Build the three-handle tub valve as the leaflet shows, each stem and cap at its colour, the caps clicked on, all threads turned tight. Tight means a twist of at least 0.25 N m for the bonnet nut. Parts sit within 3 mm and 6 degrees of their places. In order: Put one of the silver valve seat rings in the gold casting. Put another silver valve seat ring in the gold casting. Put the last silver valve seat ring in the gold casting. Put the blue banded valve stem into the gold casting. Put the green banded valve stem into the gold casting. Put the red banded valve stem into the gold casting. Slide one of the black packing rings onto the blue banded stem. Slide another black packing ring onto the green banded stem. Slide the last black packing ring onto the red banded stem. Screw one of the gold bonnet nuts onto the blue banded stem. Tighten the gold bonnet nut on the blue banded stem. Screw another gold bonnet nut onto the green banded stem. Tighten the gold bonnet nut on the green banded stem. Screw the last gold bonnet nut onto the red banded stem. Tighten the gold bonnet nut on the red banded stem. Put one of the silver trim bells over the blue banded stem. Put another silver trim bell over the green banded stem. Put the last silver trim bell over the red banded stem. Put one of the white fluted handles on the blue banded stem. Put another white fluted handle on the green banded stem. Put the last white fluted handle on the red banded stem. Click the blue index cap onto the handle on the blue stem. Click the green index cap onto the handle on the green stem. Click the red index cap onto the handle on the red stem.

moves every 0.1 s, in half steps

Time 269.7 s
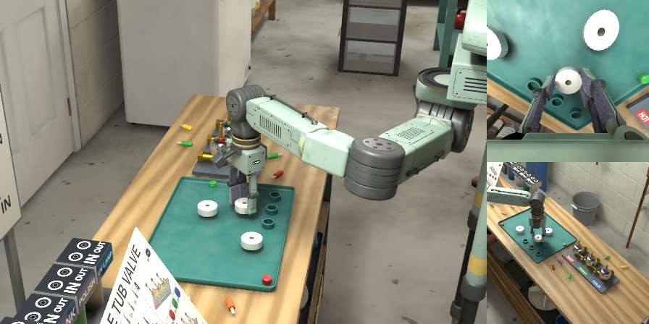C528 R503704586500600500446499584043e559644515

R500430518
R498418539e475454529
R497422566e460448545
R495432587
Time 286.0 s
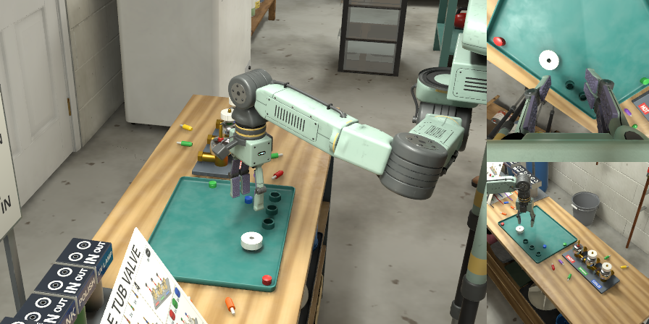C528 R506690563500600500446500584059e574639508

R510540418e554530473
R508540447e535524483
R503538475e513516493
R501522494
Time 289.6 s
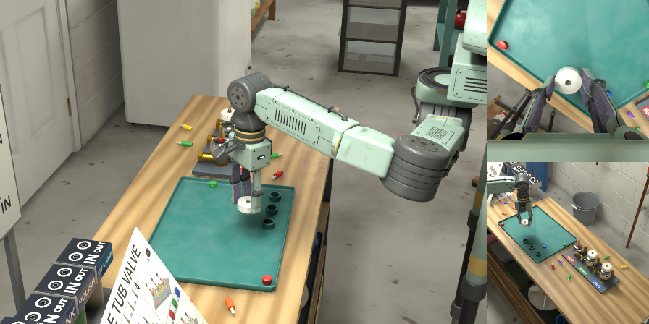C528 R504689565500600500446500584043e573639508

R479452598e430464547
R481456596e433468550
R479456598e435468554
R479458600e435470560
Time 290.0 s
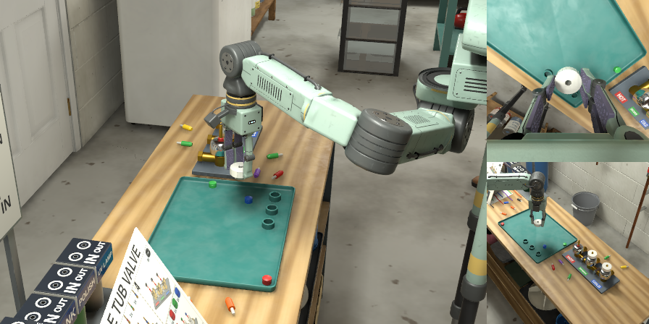C528 R500679586500600499446501584043e559631519

R479462600e437472564
R478470602e439474570
R478478602e443478573
R479484606e444482579
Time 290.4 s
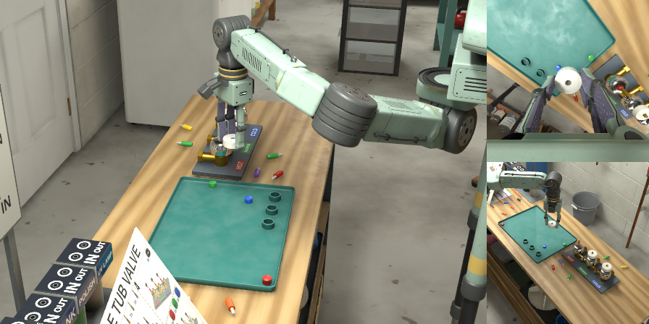C528 R496673607501600499446501584043e545626534

R479490606e445490583
R477496607e448494586
R477502607e454498585
R479504598e461500581
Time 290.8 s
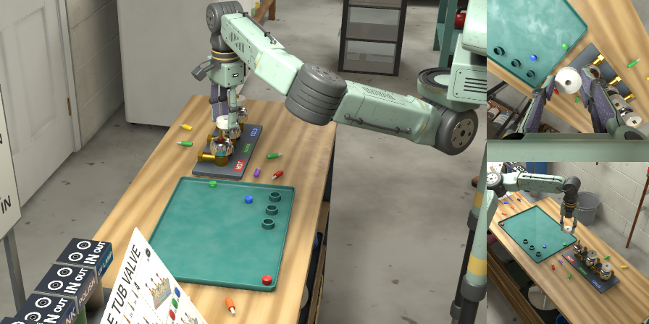C528 R491672630501600499446501584043e534624552

R481504588e468502576
R488508560e480504551
R493510534e489504529
R497508513
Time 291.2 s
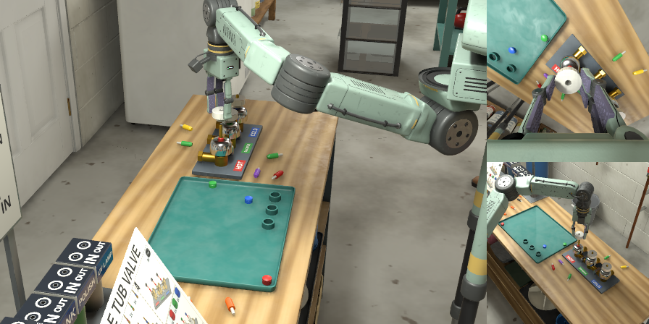C528 R488673643500600499446501584043e529624564

hold
R500500500
hold
hold
R500510500
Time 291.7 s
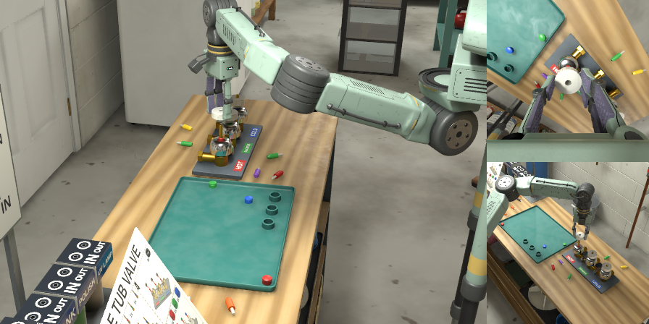C528 R488673644500600500446500584043e529625565

R500522500
R500528498
R500528498
R500530500
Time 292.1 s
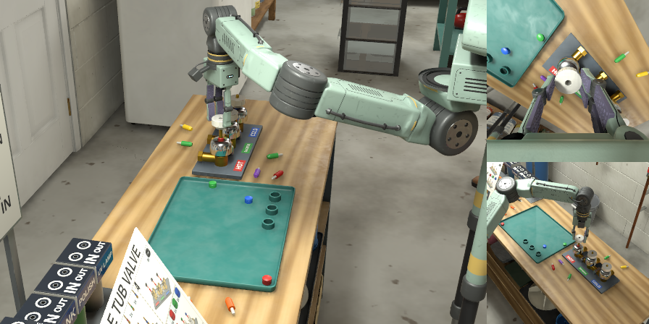C528 R488679644500600500446500584043e528627564

R500534500
R500532500e497510496
R500524500e499504496
hold
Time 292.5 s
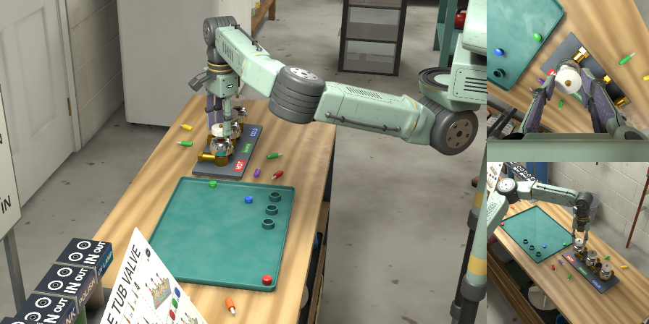C528 R488685644500600500446500584043e528630563

R500504500
hold
hold
R500500500500500500510
hold
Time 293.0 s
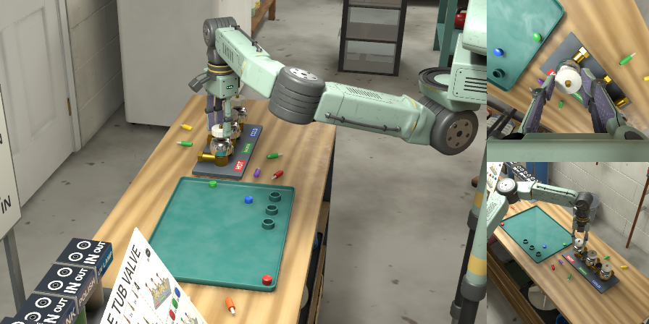C528 R488685644500600500446500584047e528630563

hold
hold
hold
hold
R500478500500500500479
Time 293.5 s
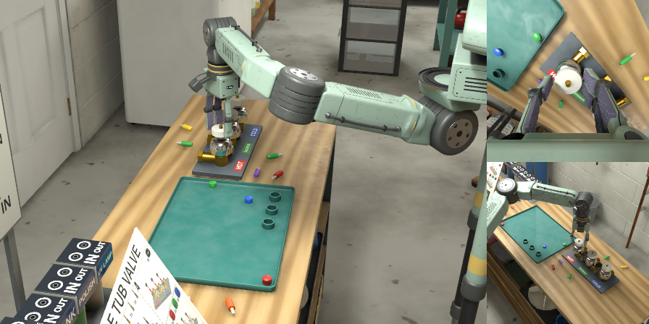C528 R488685644500600500446500584053e528630563

R500456498
R504438491
R510440478e517470484
R520460449e527474454
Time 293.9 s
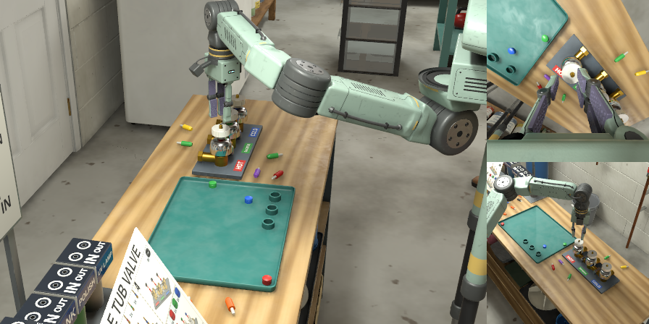C528 R489675642500600500446500584032e530626562

R531482422e536486425
R538498405e543498410
R541504400e550504404
R541510398e555508407
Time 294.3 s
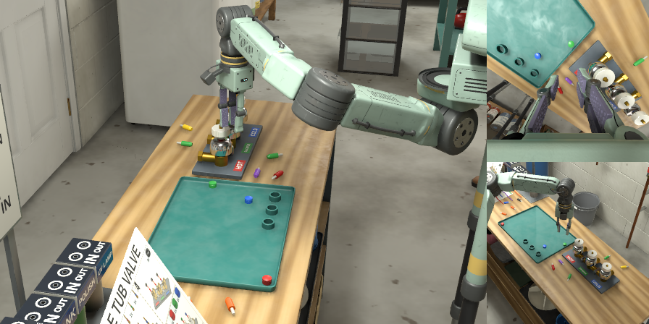C528 R497673621499600500446499584032e539624545

R541514398e559512410
R540522404e559518419
R535530420e553524430
R522552447e533530452
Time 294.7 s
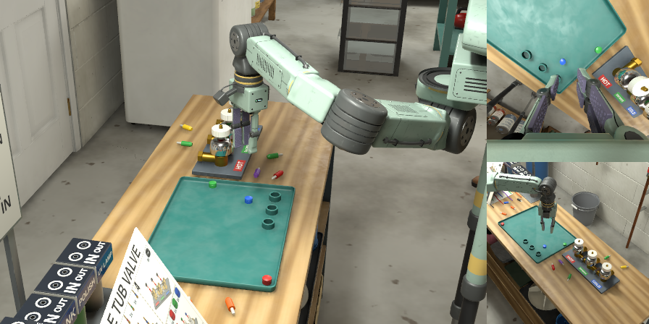C528 R505678603499600500446499584032e551627527

R511574471e514536471
R502584491e499538486
R502582498e493540493
R502568500e495530495
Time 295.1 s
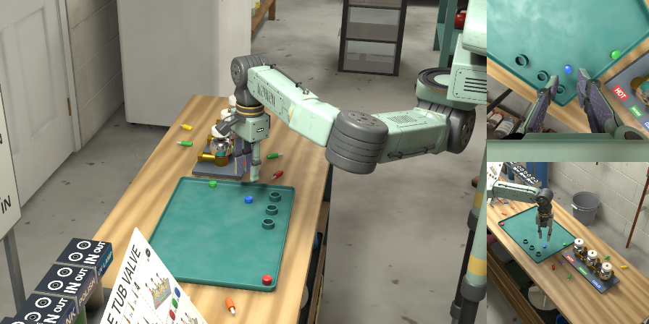C528 R506695601500600500446500584032e552635523

R500548500
R500522500
R500506500
R500500500
hold
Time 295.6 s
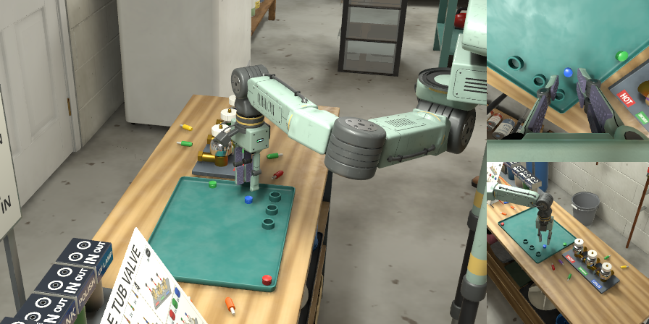C528 R506699601500600500446500584032e551638523

hold
R500514500
R500528500
R500538502
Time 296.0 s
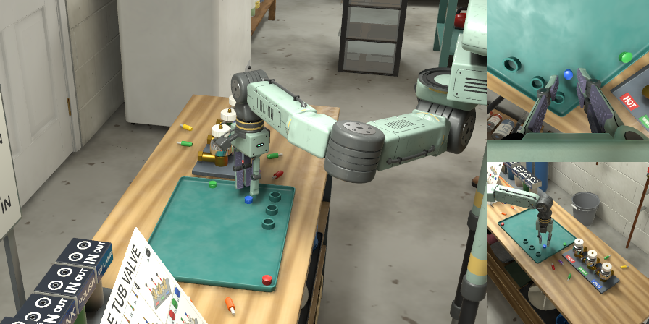C528 R506703601500600500446500584032e551640523

R500536502
R502532500
R500524500e500506498
R500514500
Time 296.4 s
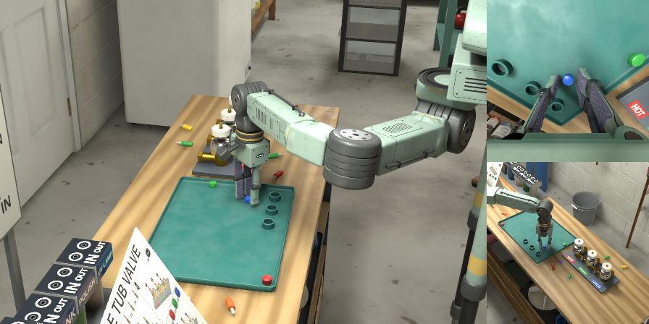C528 R506709601500600500446500584032e550643522

hold
hold
R500500500500500500468
hold
hold
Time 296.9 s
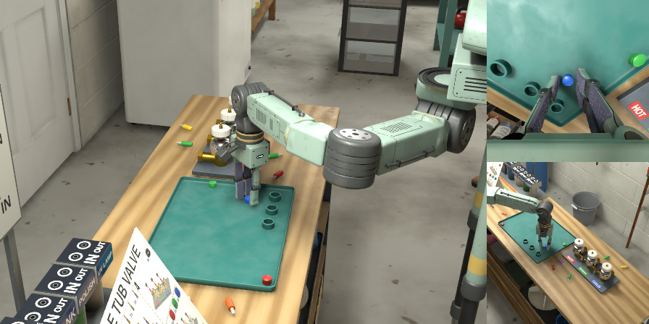C528 R506710601500600500446500584026e550643522

hold
hold
hold
hold
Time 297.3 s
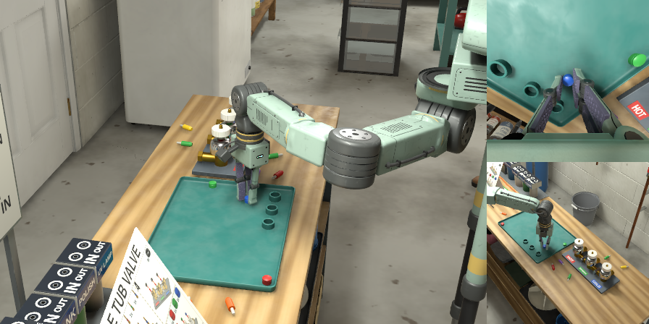C528 R506710601500600500446500584017e550643522

hold
hold
hold
R500478500
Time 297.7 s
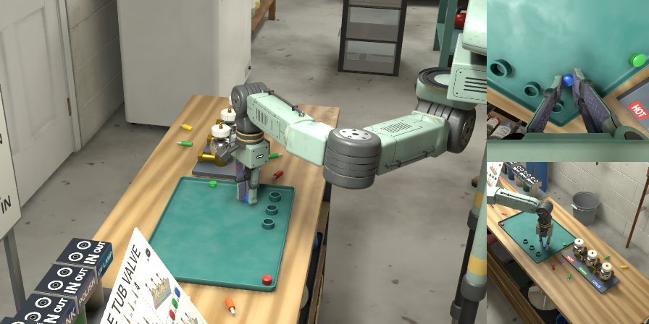C528 R506709601500600500446500584017e550643522

R500454500
R500426498
R498410500e507454507
R498406513e501450514
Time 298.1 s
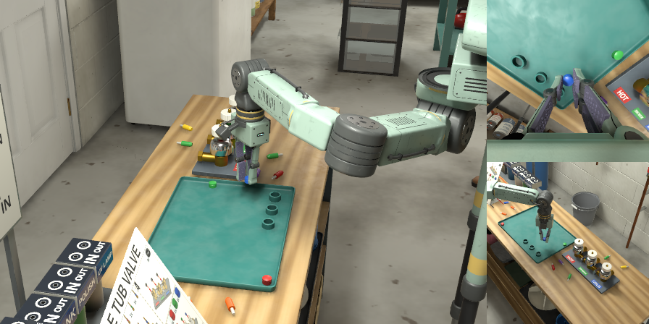C528 R506693601500600500446500584017e552637523

R498410529e489452527
R495426558e469458547
R492446583e454464564
R492462600e446472576
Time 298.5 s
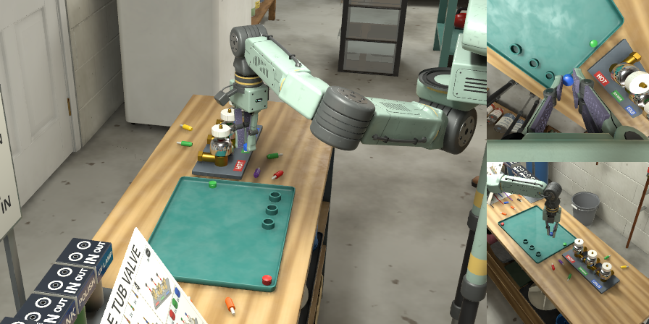C528 R504679614500600500446501584017e546628532

R493468606e448474584
R493478606e452480585
R491486606e456486586
R491494608e459492590
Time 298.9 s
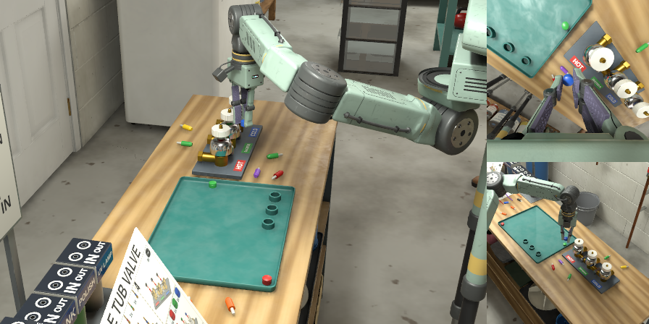C528 R503675637501600499446501584017e535623551

R491500608e464496593
R492502610e466500597
R491502608e473502597
R492502610e477504600
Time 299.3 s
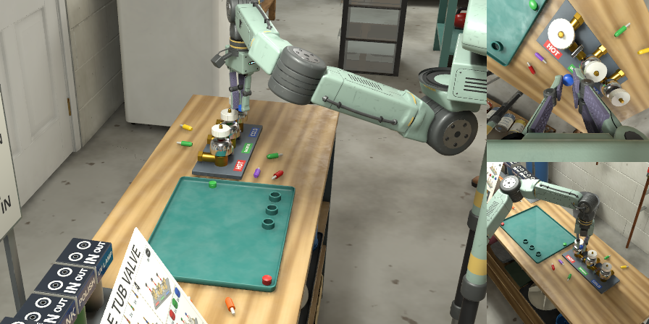C528 R501675657501600499446501584017e528623571

R491504608e484506601
R489504608e490508604
R491504606e498510602
R492502602
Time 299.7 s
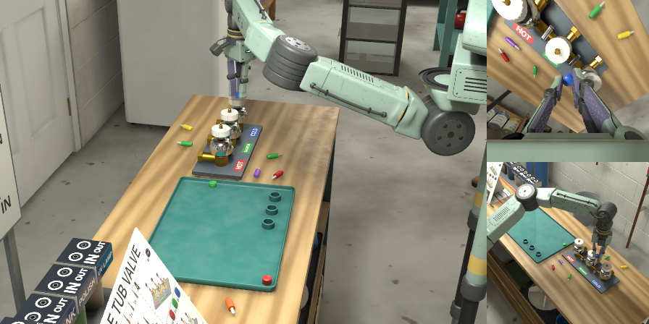C528 R500675679501600499446501584017e526624594

R492502589
R492508563
R495514536
R497510515
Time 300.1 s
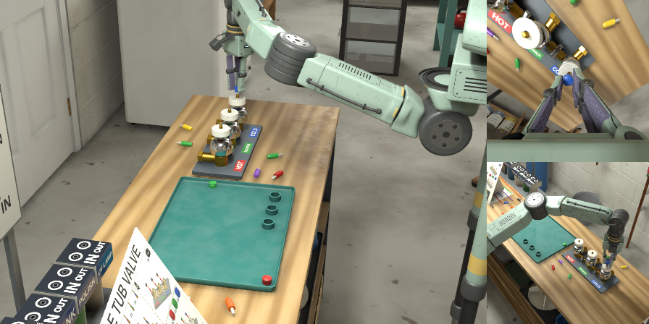C528 R498677694501600500446501584017e527628609

hold
hold
hold
hold
R498510498
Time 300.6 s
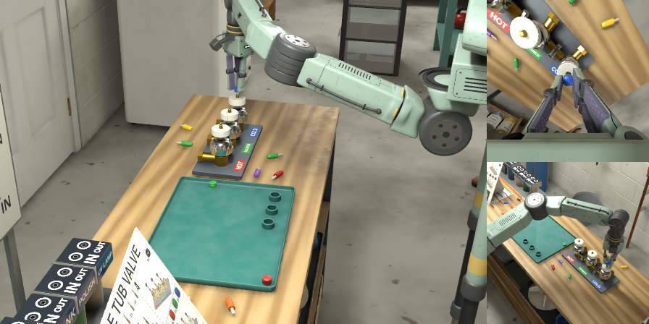C528 R498677694500600500446500584017e527628609

R498520498
R498524500e499504494
R500520502
R500516500
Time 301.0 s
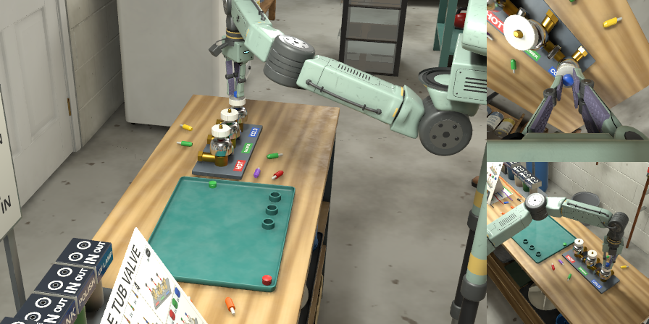C528 R498681694500600500446500584017e527629609

R500518500
R500518500
R498516500500500500500
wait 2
R498506500
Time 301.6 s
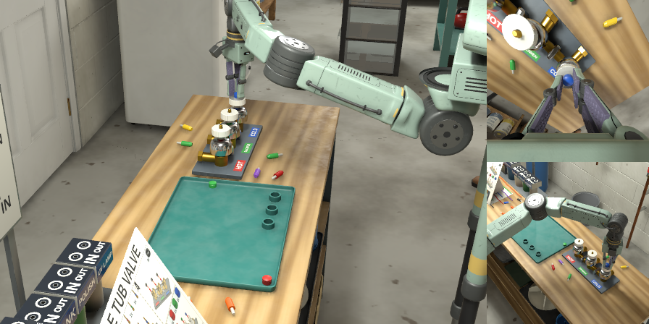C528 R498681694500600500446500584017e526629608

R498498500
R500496500
hold
hold
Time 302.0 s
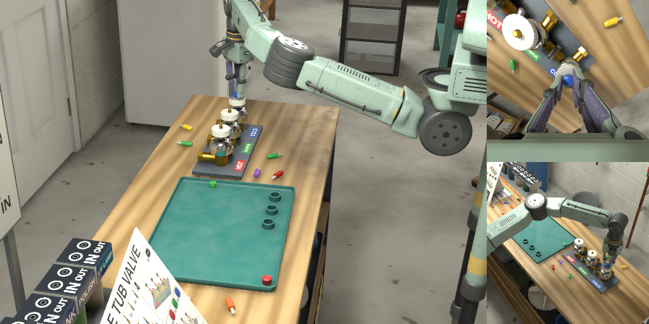C528 R498681694500600500446500584017e526629609

R500496500500500500510
hold
hold
R500500500
